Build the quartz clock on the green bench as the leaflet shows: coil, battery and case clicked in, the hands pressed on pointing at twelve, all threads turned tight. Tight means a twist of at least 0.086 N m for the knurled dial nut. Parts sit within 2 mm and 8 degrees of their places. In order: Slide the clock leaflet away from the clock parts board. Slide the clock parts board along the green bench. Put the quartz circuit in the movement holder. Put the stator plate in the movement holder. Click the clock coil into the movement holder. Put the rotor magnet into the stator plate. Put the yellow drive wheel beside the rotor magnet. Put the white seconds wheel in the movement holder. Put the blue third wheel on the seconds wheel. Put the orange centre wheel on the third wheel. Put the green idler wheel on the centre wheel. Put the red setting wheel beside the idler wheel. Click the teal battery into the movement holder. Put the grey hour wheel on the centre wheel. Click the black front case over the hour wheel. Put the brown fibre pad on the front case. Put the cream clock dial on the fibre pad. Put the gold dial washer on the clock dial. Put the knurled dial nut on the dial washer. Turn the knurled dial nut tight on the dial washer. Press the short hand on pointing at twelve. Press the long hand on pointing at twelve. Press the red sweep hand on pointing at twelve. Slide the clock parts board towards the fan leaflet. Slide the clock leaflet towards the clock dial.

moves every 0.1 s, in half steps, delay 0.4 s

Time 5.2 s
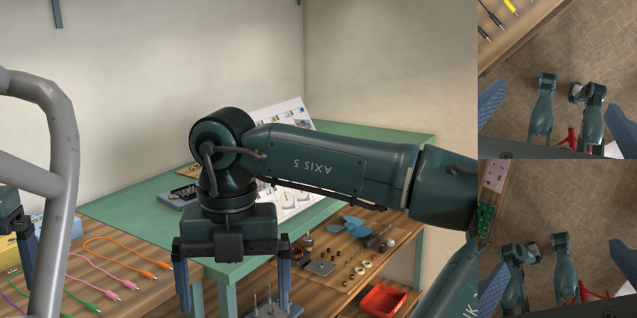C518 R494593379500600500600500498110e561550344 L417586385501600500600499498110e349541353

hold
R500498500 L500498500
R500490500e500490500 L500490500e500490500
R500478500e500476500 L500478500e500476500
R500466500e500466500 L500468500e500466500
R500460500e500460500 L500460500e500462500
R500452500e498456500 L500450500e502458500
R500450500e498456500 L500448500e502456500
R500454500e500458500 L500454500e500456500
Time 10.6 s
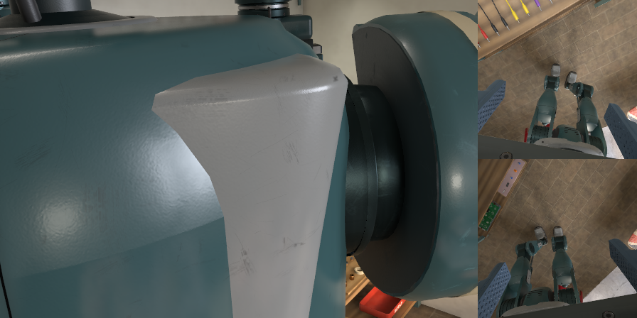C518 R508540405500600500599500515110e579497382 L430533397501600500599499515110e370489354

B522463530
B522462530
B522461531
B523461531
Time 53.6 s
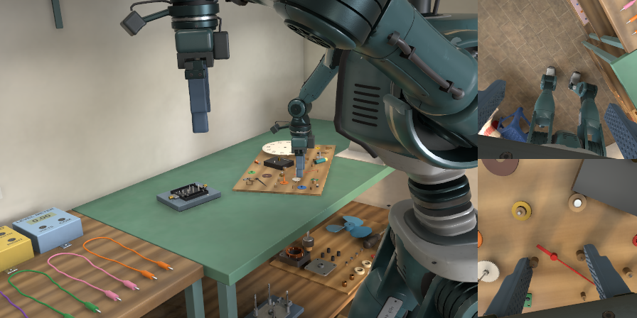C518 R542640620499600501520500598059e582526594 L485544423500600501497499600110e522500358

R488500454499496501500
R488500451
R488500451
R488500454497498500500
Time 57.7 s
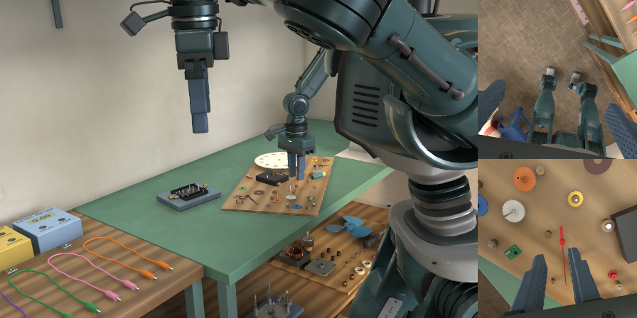C518 R536630584499600499443500582025e584517591 L485544423500600501497499600110e522500358

R510500480500422500500
R510502480500422500500
R509502481500424500500e496496499
R509506481500424500500e494500500
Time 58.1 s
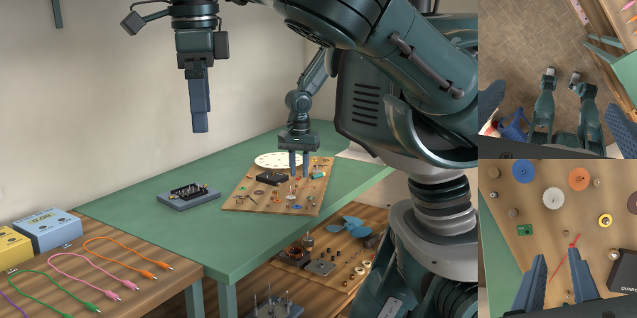C518 R538627580499600499405500531025e585514590 L485544423500600501497499600110e522500358

R509510481500422500500e489500503
R508514485500422500500e485500505
R505516488500426500500e482506505
R504520493500442500500
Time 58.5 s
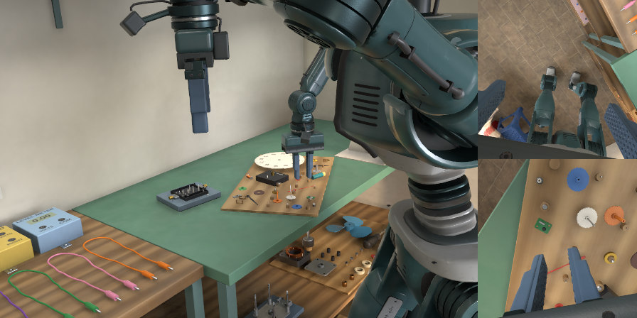C518 R540627576499600499404499473025e583512590 L485544423500600501497499600110e522500358

R501520496500462500500
R500512500500482500500
hold
hold
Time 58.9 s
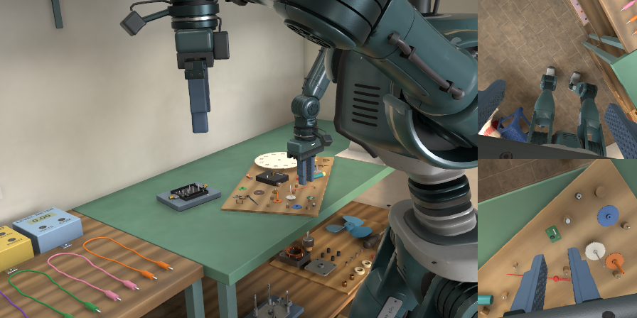C518 R542630573500600499435499424025e580513591 L485544423500600501497499600110e522500358

R500516500
R500530500
R501530501
R501524501501502499500
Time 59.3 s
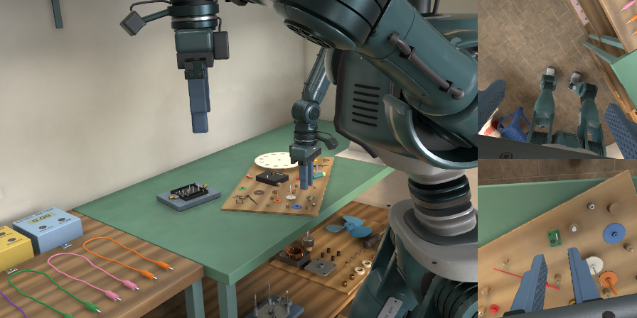C518 R542633572499600499449499414025e578514592 L485544423500600501497499600110e522500358

R500518500
R499514501
R500510500
hold
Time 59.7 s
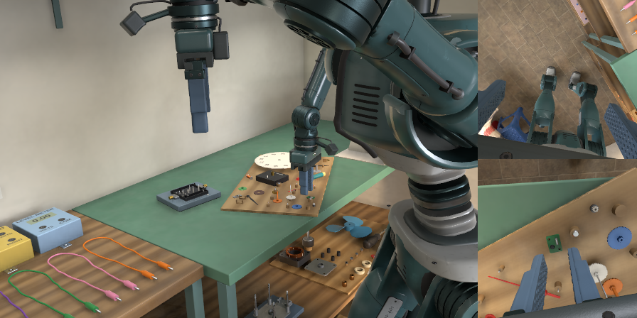C518 R542638572500600499449499414025e576518593 L485544423500600501497499600110e522500358

hold
hold
R500502500499500499497
hold
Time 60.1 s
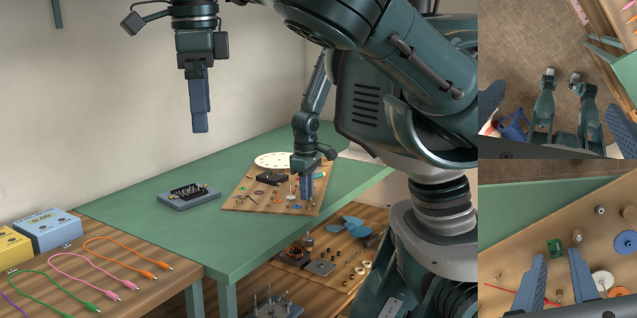C518 R542641573500600500448500414025e574521594 L485544423500600501497499600110e522500358

R500502500500500500497
hold
R500502500500500500497
hold
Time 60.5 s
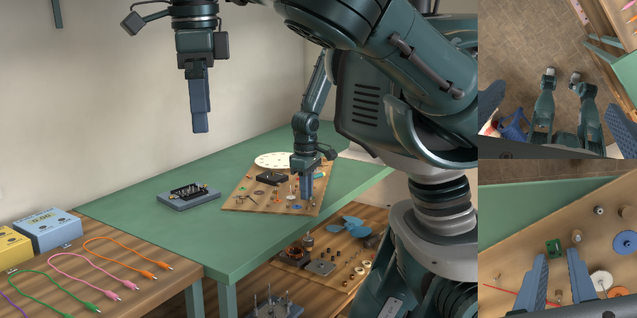C518 R542641572500600499448499415022e574521594 L485544423500600501497499600110e522500358

R500502500500500500497
hold
R500502500500500500497
hold
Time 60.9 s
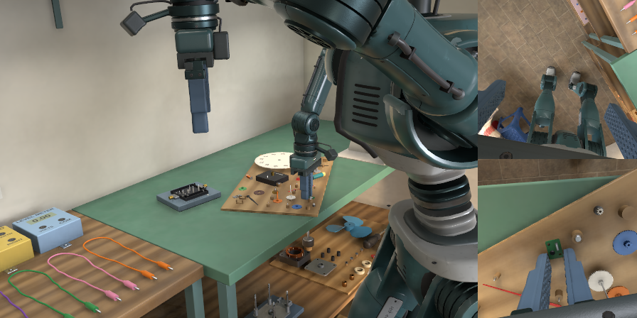C518 R542641572500600499448499414016e574521594 L485544423500600501497499600110e522500358

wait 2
R500486500
R500466500500502500500
R494444500500514500500
R485434502500530500500e532458483
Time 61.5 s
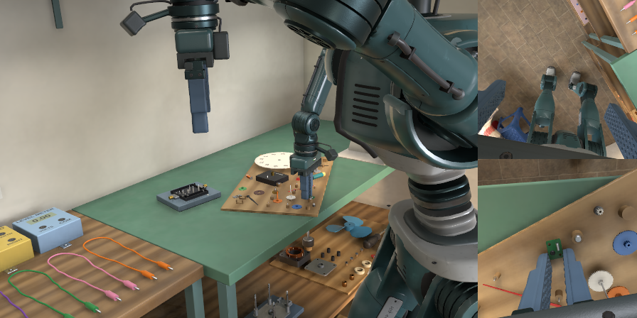C518 R542641572500600499448499414015e574521594 L485544423500600501497499600110e522500358

R452438505500548500500e525482490
R420450508500562500500e503514503
R394472509499568499500e474548517
R379492511499572499500e453574525
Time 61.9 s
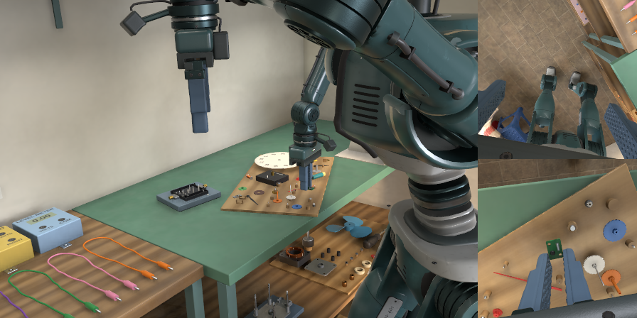C518 R541632572500600499442499419015e577515592 L485544423500600501497499600110e522500358

R373500511500572500500
R373500511500572500500
R374500510500574500500
R376502511501574501500
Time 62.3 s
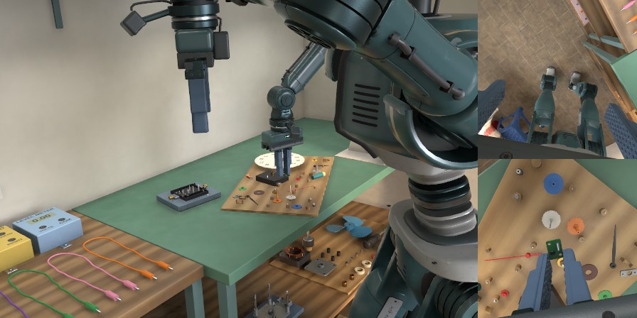C518 R522623574500600499411500453015e578517592 L485544423500600501497499600110e522500358

R375502513501572501500
R376500511501572501500
R382502511503568500500
R396506510503560500500
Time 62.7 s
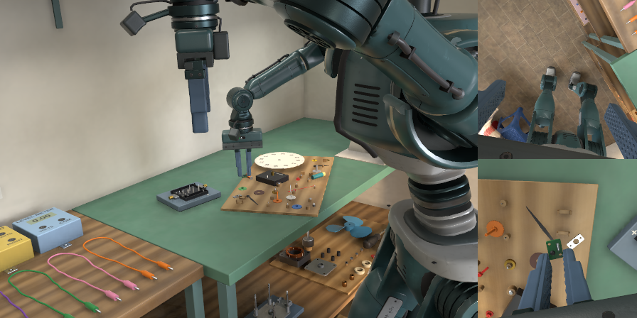C518 R495623576501600498400501508015e564536596 L485544423500600501497499600110e522500358

R418520509501552501500e429536462
R441532508501542501500e446522467
R468534506503526503500
R489530503503512503500
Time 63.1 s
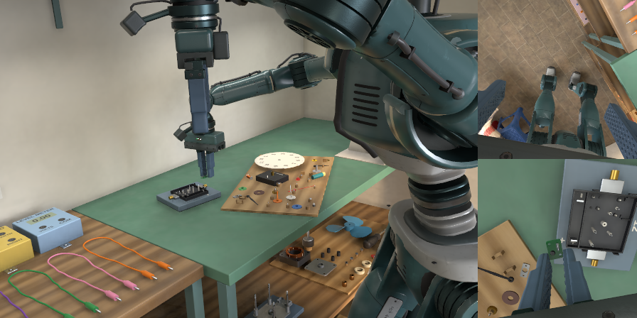C518 R471623578500600498415502552015e544553590 L485544423500600501497499600110e522500358

R499518504
R500506503
R501500501500500500500
hold
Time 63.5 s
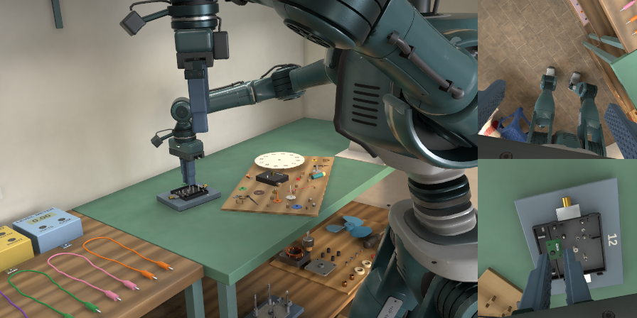C518 R458629579500600498436502577015e532560583 L485544423500600501497499600110e522500358

R499502499
R491512498501498501500
R486520498500496500500
R490520499
R496516499
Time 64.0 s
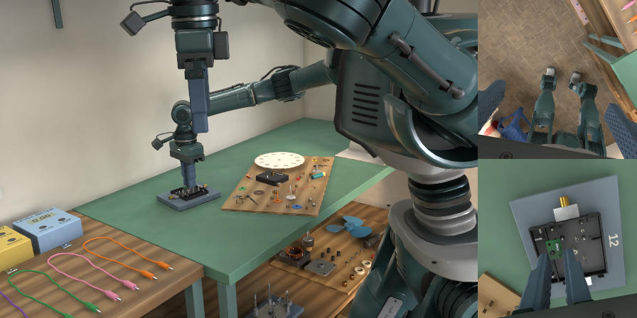C518 R458631580500600498437501577015e532561583 L485544423500600501497499600110e522500358

R500510500
R500506500
hold
hold
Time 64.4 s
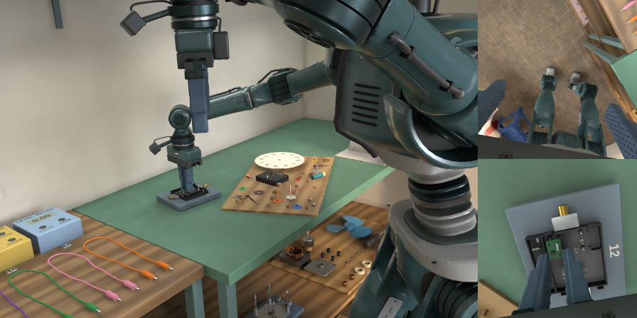C518 R456634579500600498435501576015e529562580 L485544423500600501497499600110e522500358

hold
R500500500504500496500
R501500501508500491500
R500500500
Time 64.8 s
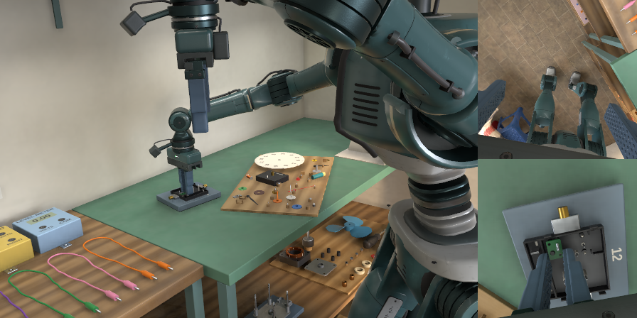C518 R456636579500600498435501576015e529563580 L485544423500600501497499600110e522500358

hold
hold
R500500500500500500504
hold
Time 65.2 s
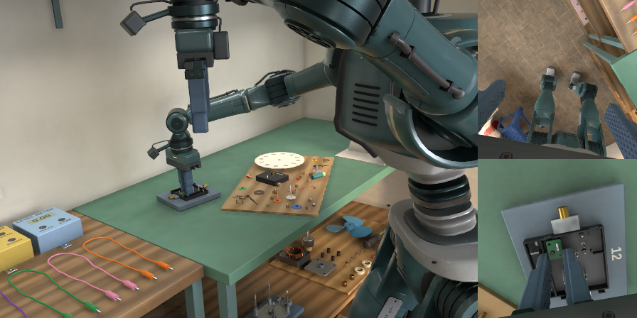C518 R456636579504600502435501576015e527563579 L485544423500600501497499600110e522500358

hold
hold
hold
hold
R500486500
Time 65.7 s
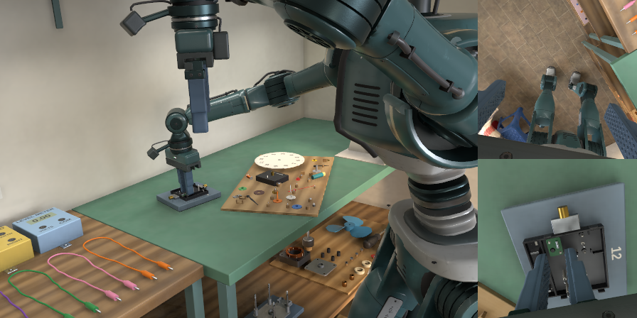C518 R456636579504600502435501576019e527563578 L485544423500600501497499600110e522500358

R503470500500496500518
R516456501500474500500
R534454501499450499500
R557466503499434499500
R572484501496428499500
R579496499496426499500
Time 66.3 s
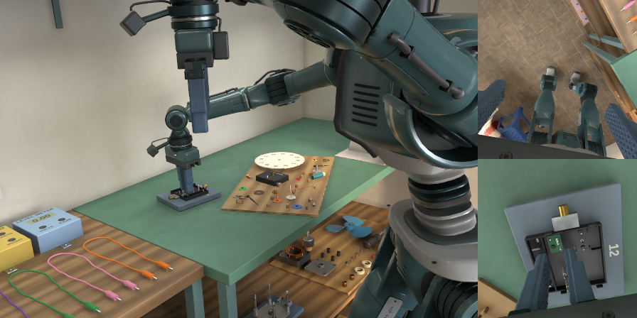C518 R456632579504600502434501575021e528562579 L485544423500600501497499600110e522500358

R581500501494426500500
R581502501494426500500
R578506501496426502500
R568518500497432500500
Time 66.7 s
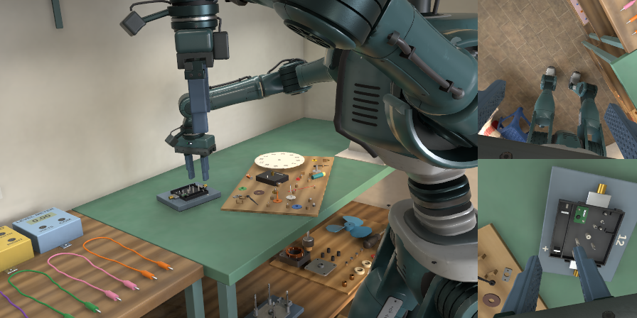C518 R467625580503600502408502539037e539556588 L485544423500600501497499600110e522500358

R552530499497442500500
R528534499497460500500
R511530499497478500500
R500518500500490500500
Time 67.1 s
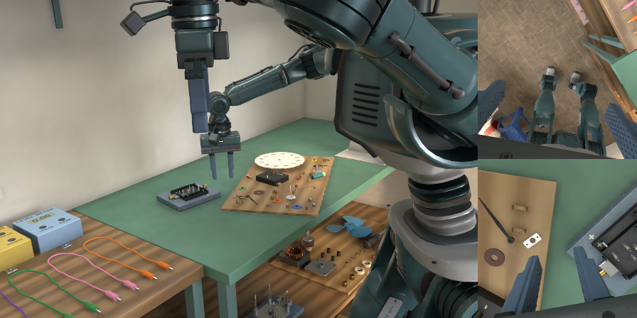C518 R485626580500600501401500483037e554546594 L485544423500600501497499600110e522500358

hold
R500500500500500500500
hold
R500502500
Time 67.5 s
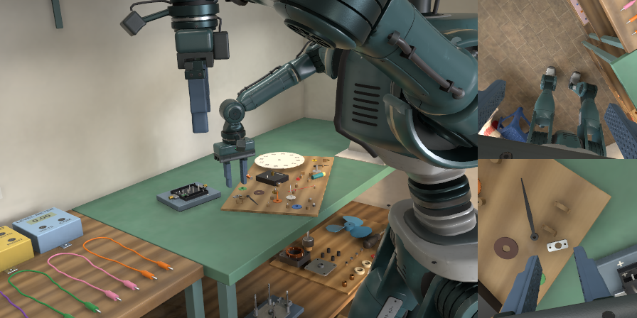C518 R492632580500600499412499453037e558543595 L485544423500600501497499600110e522500358

R500514500
R500526500499502501500
R500530500
R500526500
